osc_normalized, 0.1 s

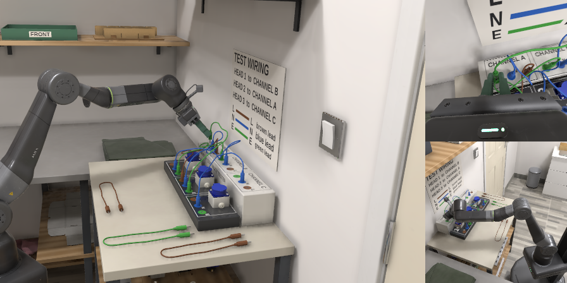R 751 -275 149, 48 -47 -74, -68 -73 2, 12. Base. Camera -481 -1269 636, 75 59 -31, 63 -78 4

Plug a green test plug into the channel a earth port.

[0.002, 0.002, -0.026, 0.000, 0.000, 0.000, 1.00, 0.000, 0.000, 0.000]
